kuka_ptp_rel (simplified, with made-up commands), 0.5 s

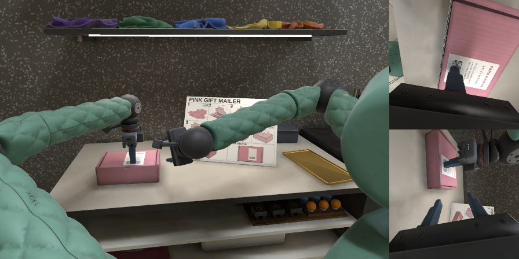R joints 110 26 -99 124 -141 86 10, 731 64 167, 90 8 -42, 42 3 91, 60. L joints 108 34 -104 87 104 -87 -60, 873 157 85, 1 0 -100, 94 -34 1, 0. Torso joints 461. Base. Camera -30 325 505, 86 -40 -32, -43 -90 0

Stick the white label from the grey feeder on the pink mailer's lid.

R: PTP_REL {A1 -0.05, A2 -0.05, A3 -0.02, A4 -0.15, A5 0.02, A6 -0.09, A7 -0.07}
L: PTP_REL {A1 -0.21, A2 0.01, A3 0.00, A4 -0.14, A5 -0.09, A6 0.07, A7 -0.14}
L: GRIP(0.3)
SET_base({forward -0.2, left 0.0, turn_left 0.04})
